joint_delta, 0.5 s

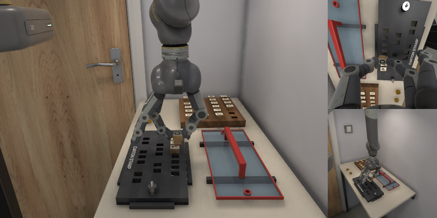R joints 17 43 9 127 -35 13 -151, 456 -61 87, 1 0 -100, -98 20 -1, 18, tips 0 -22 175, 30 100 174, 0 19 178, -30 95 176. Torso joints 949. Camera 347 -590 354, 13 92 -36, 99 -16 -4

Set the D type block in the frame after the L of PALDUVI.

R485530470499494462520485t500515494i500497501m500477490r500500500
